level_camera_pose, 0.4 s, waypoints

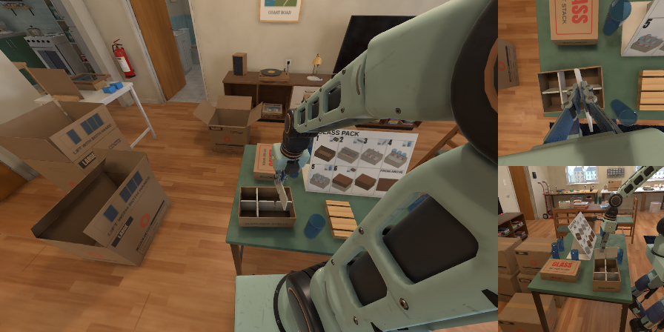R 114 478 397, -2 98 22, 99 -1 14, 4. Base. Camera 667, 0 72 70, 100 0 0
R529619349498598522599499514004 B500500500

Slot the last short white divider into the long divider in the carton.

R527636350500597524600500498000
